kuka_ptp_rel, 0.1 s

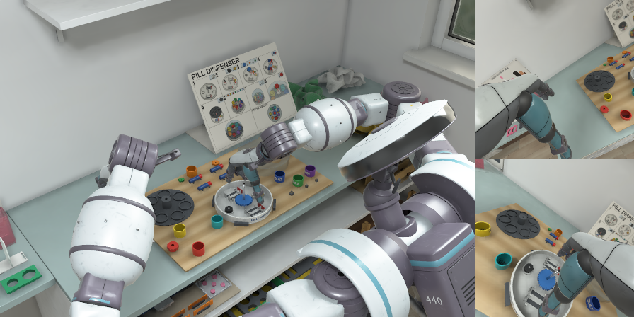R joints 125 43 -88 126 53 -85 82, 677 -47 79, 0 0 -100, 100 5 0, 83, tips 21 -13 152, 21 127 153, 9 54 92. L joints 125 81 -59 125 81 -88 43, 613 383 288, 0 0 -100, -100 0 0, 119, tips 22 14 152, 30 -130 154, 6 -130 154. Torso joints 275. Base. Camera -297 808 1147, 61 -52 -59, -65 -76 0

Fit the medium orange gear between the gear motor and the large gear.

R: PTP_REL {A1 0.34, A2 0.13, A3 0.49, A4 -0.31, A5 0.76, A6 0.19, A7 -1.00}
R: GRIP(66.6)
R: SET_thumb({thumb_x 0.0, thumb_y 3.4, thumb_z -0.6})
R: SET_index({index_x 0.0, index_y -3.6, index_z -0.8})
